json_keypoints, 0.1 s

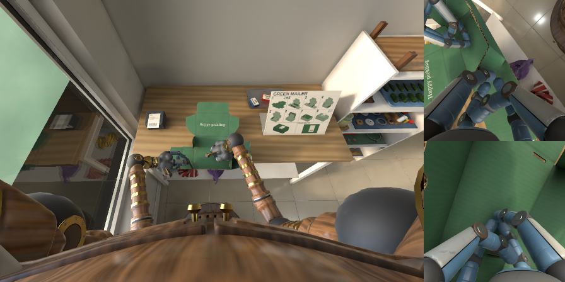R 499 -38 870, 12 28 -95, 93 -37 0, 0, tips 0 35 121, 10 0 179, 2 18 178, -8 3 177. L 442 155 899, 19 -75 -63, -98 -7 -21, 0, tips 0 -34 121, 10 0 179, 0 -24 179, -10 0 179. Base. Head -1 62. Camera 96 0 1836, 47 -1 -88, -2 -100 0
{"right": {"points": [484.4, -72.4, 984.3, 489.2, -34.5, 870.1, 507.8, -42.0, 870.2], "thumb": [0.0, 34.5, 120.8], "index": [10.4, -0.3, 179.2], "middle": [2.1, 18.0, 177.8], "ring": [-7.5, 2.9, 177.0]}, "left": {"points": [419.8, 244.9, 974.7, 432.7, 153.8, 896.9, 452.2, 155.2, 901.1], "thumb": [0.0, -34.4, 120.8], "index": [10.0, -0.3, 179.4], "middle": [0.2, -23.6, 179.3], "ring": [-10.2, -0.2, 179.1]}, "base": [0.0, 0.0, 0.000], "head": [-0.016, 1.081]}

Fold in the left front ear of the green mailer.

{"right": {"points": [484.9, -73.4, 978.4, 489.4, -35.7, 864.2, 508.0, -43.2, 864.2], "index": [9.4, -0.6, 179.0], "middle": [-0.1, 21.9, 179.9], "ring": [-19.8, 8.3, 182.9]}, "left": {"points": [442.4, 227.6, 982.7, 444.1, 138.0, 902.3, 464.0, 139.3, 903.8], "thumb": [0.0, -34.3, 121.5], "index": [9.5, -0.5, 179.6], "middle": [0.8, -26.0, 180.3], "ring": [-10.4, -0.2, 179.1]}, "base": [-0.1, 0.0, 0.000], "head": [-0.014, 1.081]}
